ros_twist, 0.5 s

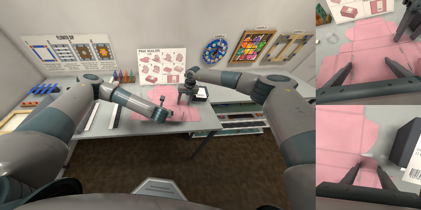R 703 -125 816, 0 5 -100, 8 -100 -5, 68. L 595 45 820, 65 5 -76, 7 -100 0, 128. Base. Camera 133 8 1412, 66 7 -75, 11 -99 0

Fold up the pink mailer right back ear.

right_twist: {linear: {x: -0.002, y: 0.024, z: 0.067}, angular: {x: 0.07, y: 0.01, z: 0.00}}
right_gripper: {position: 0.066}
left_twist: {linear: {x: 0.000, y: 0.000, z: 0.000}, angular: {x: 0.00, y: 0.00, z: 0.00}}
left_gripper: {position: 0.128}
cmd_vel: {linear: {x: 0.000, y: 0.000}, angular: {z: 0.000}}
